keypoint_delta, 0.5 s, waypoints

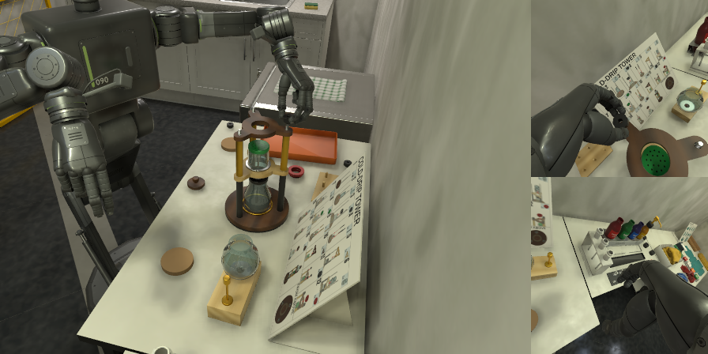R -279 461 533, 0 100 0, 45 0 -89, 69, tips 16 5 124, 21 90 125, 4 89 125, -10 40 66, -21 39 60. L 73 462 860, -22 94 -26, -77 0 63, 24, tips 11 -32 126, 23 -69 124, 5 -74 126, -10 -40 66, -21 -39 60. Base. Camera 803, 3 61 79, 100 -4 0

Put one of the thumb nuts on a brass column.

R500500500502500496498500504t500500500m500499501r500500500l500500500 L507500491496496506473502525t501495499i500504499r500500500l499500500 B500500500
